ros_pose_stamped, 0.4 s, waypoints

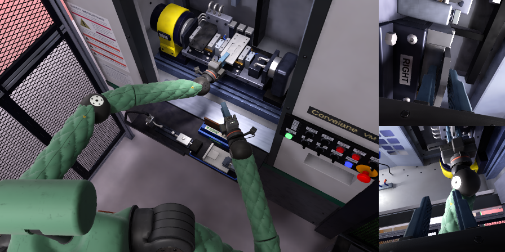R 627 -434 250, 97 25 0, 0 0 -100, 33. L 948 -473 186, 77 -63 -1, 0 0 100, 17. Base. Camera -94 -385 1468, 47 7 -88, -3 -100 -9
right_pose: {position: {x: 0.6269, y: -0.4344, z: 0.2502}, orientation: {x: -0.558, y: 0.432, z: -0.435, w: 0.559}}
right_gripper: {position: 0.0327}
left_pose: {position: {x: 0.9481, y: -0.4726, z: 0.1862}, orientation: {x: 0.640, y: 0.304, z: 0.302, w: 0.637}}
left_gripper: {position: 0.0175}
base: {forward: 0.0000, left: 0.0000, turn_left: 0.000}

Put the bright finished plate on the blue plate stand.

right_pose: {position: {x: 0.6269, y: -0.4346, z: 0.2501}, orientation: {x: -0.558, y: 0.433, z: -0.435, w: 0.559}}
left_pose: {position: {x: 0.9482, y: -0.4728, z: 0.1944}, orientation: {x: 0.640, y: 0.304, z: 0.303, w: 0.638}}
left_gripper: {position: 0.0000}
base: {forward: 0.0000, left: -0.0001, turn_left: 0.000}
